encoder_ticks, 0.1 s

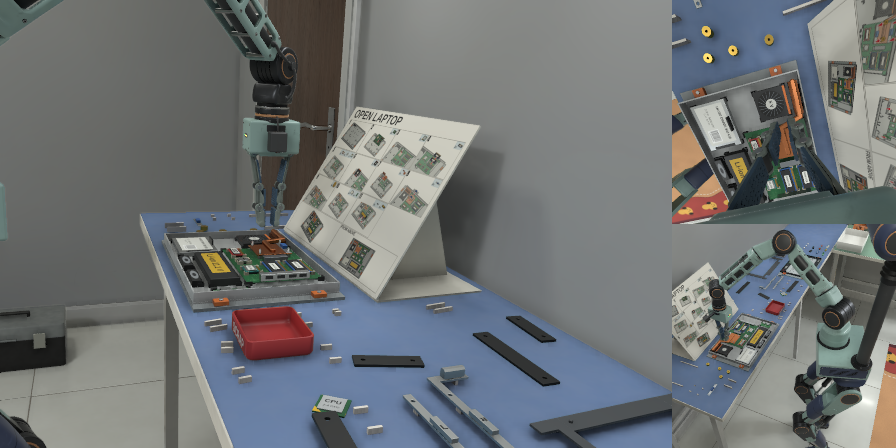R joints 34 47 40 94 -35 52 -53, 560 -59 68, 1 1 -100, 95 -31 0, 15. Torso joints 363. Base. Camera -89 -987 329, 65 73 -23, 76 -65 7
2435,2577,2498,3121,1646,2640,1446,15,363,0,0,2048

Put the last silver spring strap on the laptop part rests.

2472,2588,2489,3103,1644,2643,1396,15,363,0,0,2048
